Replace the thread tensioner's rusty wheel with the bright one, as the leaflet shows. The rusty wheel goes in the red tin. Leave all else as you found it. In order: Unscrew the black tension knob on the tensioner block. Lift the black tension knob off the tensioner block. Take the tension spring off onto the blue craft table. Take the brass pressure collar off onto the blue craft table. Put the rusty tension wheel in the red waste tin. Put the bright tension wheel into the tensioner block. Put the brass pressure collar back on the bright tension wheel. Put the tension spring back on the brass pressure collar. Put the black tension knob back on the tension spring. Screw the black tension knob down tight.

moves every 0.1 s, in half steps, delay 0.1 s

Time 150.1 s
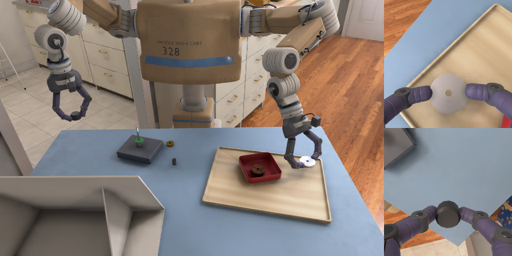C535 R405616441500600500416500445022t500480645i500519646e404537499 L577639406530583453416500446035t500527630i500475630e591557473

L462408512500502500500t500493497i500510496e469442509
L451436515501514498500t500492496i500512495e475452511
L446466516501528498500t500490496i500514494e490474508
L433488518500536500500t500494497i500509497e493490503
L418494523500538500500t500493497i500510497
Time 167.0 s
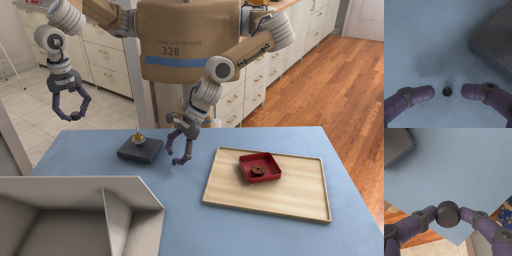C535 R405616441500600500416500445022t500480645i500519646e404537499 L478650422451583475454500589027t500522630i500478630e558568465

L502520504t500499500i500501500
Lt500498499i500506498
Lt500501500i500499501
Lt500497499i500506499
Lt500500501i500497502
Lt500496501i500504501
Lt500496501i500504501
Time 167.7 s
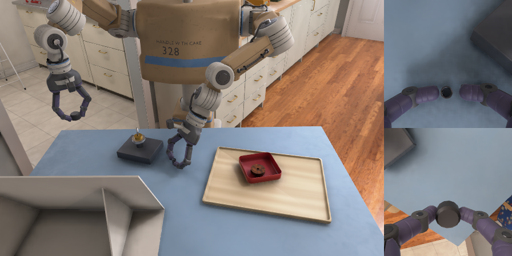C535 R405616441500600500416500445022t500480645i500519646e404537499 L478653422450583474454500589021t500520629i500482630e557570464

Lt500495500
Lt500496500i500505500
Lt500497500i500505500
Lt500497500i500505500
Lt500500499i500502498
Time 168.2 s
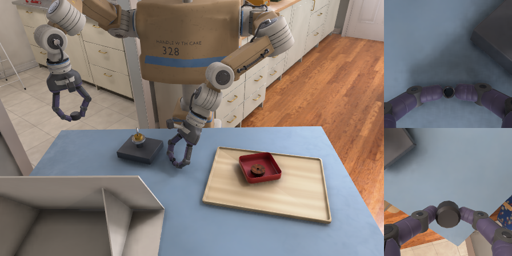C535 R405616441500600500416500445022t500480645i500519646e404537499 L478653422450583474454500589010t500515630i500488631e558570464

Lt500497497i500506495
Lt500494496i500510493
Lt500494496
Lt500493497i500511495
L501488503
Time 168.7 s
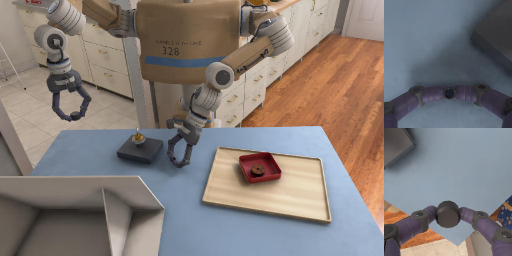C535 R405616441500600500416500445022t500480645i500519646e404537499 L478653422450583474454500589007t500514629i500490629e558570464

L502478504
L502466504
L501456503
L501434503
L499412502
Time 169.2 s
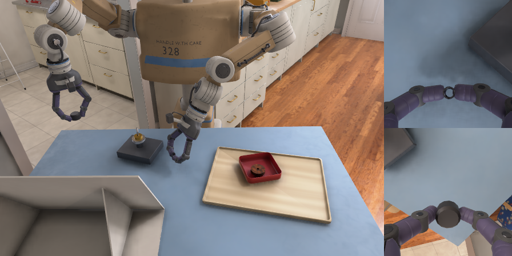C535 R405616441500600500416500445022t500480645i500519646e404537499 L478646422450583474454500589007t500513629i500490630e559563465

L489402510
L471406520
L444430534
L424458545
L412480552
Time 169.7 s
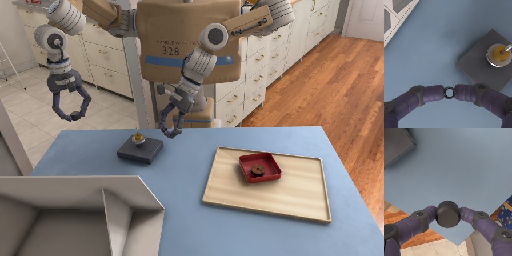C535 R405616441500600500416500445022t500480645i500519646e404537499 L470624427450583474454500589007t500513629i500490630e551552470

L413492551
L428500543
L447506533
L469514524
L487518513
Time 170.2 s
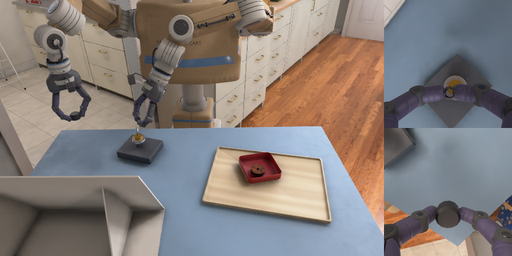C535 R405616441500600500416500445022t500480645i500519646e404537499 L451624438451583474454500589007t500513629i500490630e536553474

L497514505
hold
hold
hold
hold
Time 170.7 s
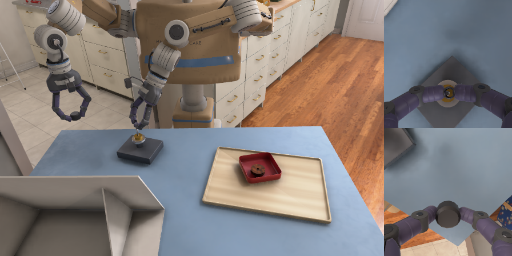C535 R405616441500600500416500445022t500480645i500519646e404537499 L449627438450583474454500589007t500513629i500490630e535554473

hold
L506496501
hold
hold
L502498504
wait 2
L502502501
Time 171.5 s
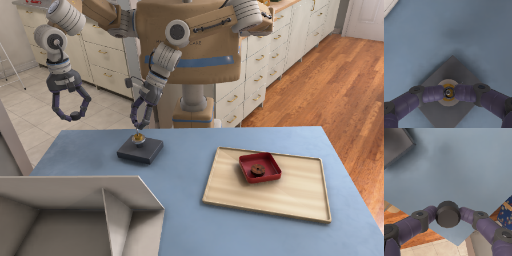C535 R405616441500600500416500445022t500480645i500519646e404537499 L450627438450583474454500589007t500513629i500490630e536554473

L503506499
L503510499
L502512501
L503520502
L503528502
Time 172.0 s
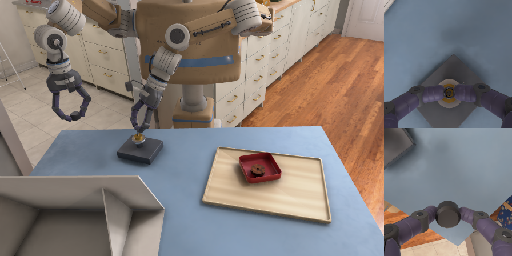C535 R405616441500600500416500445022t500480645i500519646e404537499 L450631438451583474454500589007t500513629i500490630e535557473

L503528502
L503518502
L502510504
hold
hold
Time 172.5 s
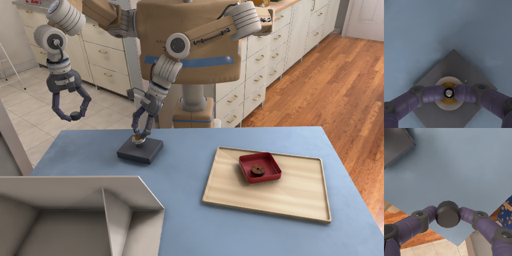C535 R405616441500600500416500445022t500480645i500519646e404537499 L450636438450583474454500589007t500513629i500490630e535560472

hold
Lt500497499i500506497
Lt500500501i500501500
L503496502t500502500i500498500
Lt500504500i500496500
Lt500510500i500489500
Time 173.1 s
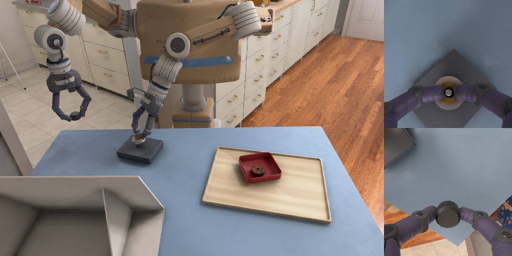C535 R405616441500600500416500445022t500480645i500519646e404537499 L450635438451583474454500589011t500516629i500488630e535559472

L502494501t500510500i500489500
L502474501t500505500i500492500
L503452502i500497500
L509440505t500498500
L516434505500498500500
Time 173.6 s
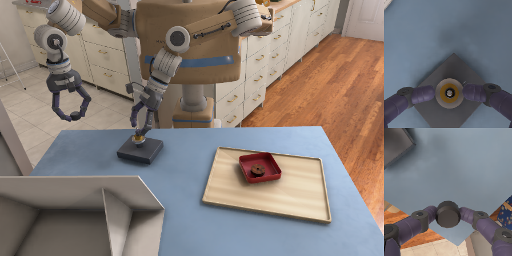C535 R405616441500600500416500445022t500480645i500519646e404537499 L450628438450583474454500589029t500523630i500478630e536555473

L539448505500492500500
R507498504 L568464504500484500500
R527498502 L590478505500480500500e571470494
R553500502 L602484505500478500500e576472497
R580504499 L608486507501476498500
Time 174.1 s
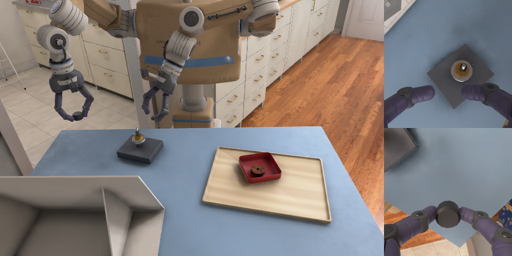C535 R410616441500600500416500445022t500480645i500519646e406537498 L468619438454582467442500582028t500522630i500478630e552546472

R598506501 L608486507503476499500
R608506500 L605486508503476499500
R612506500 L608486507501476498500
R608506500 L608488507501476498500
R600506500 L604488506501478498500
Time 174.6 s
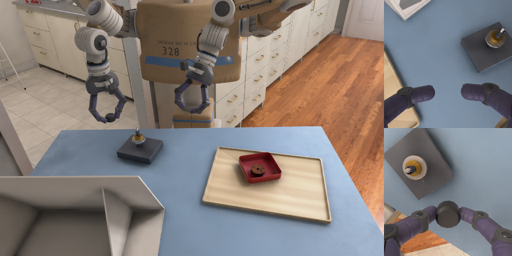C535 R437619440499600501416500445022t500480645i500519646e420539494 L496616439462582458426500567028t500522630i500478630e574541475

R582508500 L599488506501478498500e572490525
R560512501 L594488507501478498500e565490528
R531520502 L569490506501484498500
R512524503 L546492505501490498500
R501518503 L522494502501494498500
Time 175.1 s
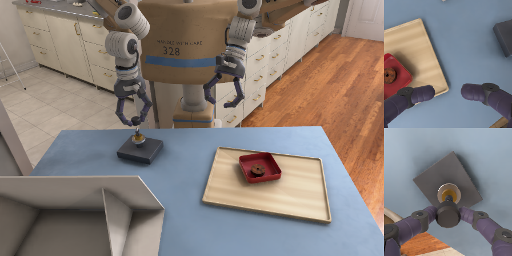C535 R452623439499600501416500445022t500480645i500519646e430543492 L517613440468583453417499555028t500522630i500478630e590540481

R498504503498500499500
R497498505
hold
L498498503
hold
hold
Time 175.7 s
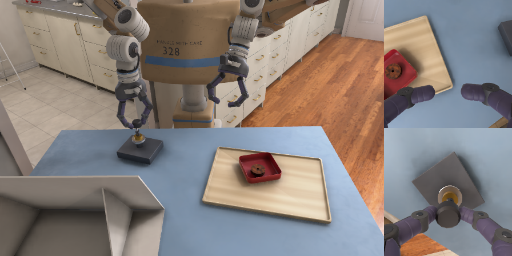C535 R452624439500600500416500445022t500480645i500519646e429543492 L518613440470583453416500554028t500522630i500478630e590539481

R495498504
R493498503 L495498504
R493498503 L493498503
hold
L498496503
hold
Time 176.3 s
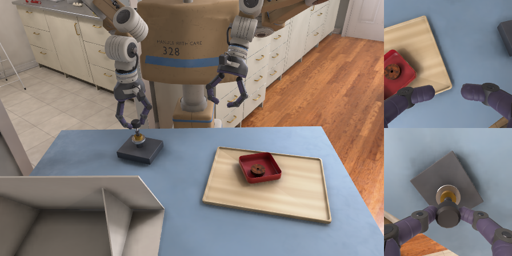C535 R451624439500600500416500445022t500480645i500519646e428543492 L518613440470583453416500554028t500522630i500478630e589539481

hold
R500502504
R501506503
R499508502
R498508503
